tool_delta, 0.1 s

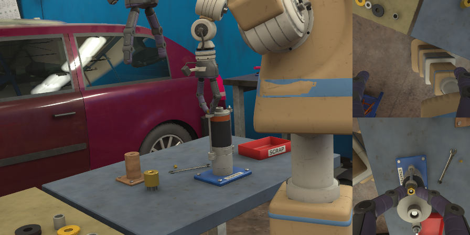R 82 239 1312, 0 100 0, -53 0 85, 13, tips 0 -15 146, 0 14 146. L -67 44 929, 0 100 0, 43 0 90, 126, tips 0 75 146, 0 -74 147. Base. Camera 470, -1 19 98, 100 7 0

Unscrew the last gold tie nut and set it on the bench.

R501500499500500532502t500499500i500500500 L500500500 B500500500
